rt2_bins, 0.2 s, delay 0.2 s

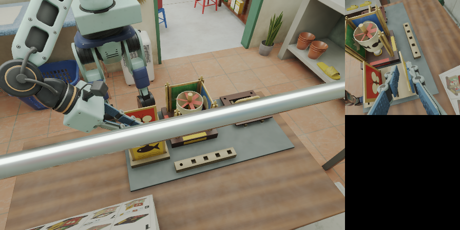R 643 -46 980, 15 64 -76, 98 -20 4, 20. Camera 978 -85 1434, -58 26 -77, 42 91 -1

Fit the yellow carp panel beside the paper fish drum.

0 129 131 118 128 128 128 218
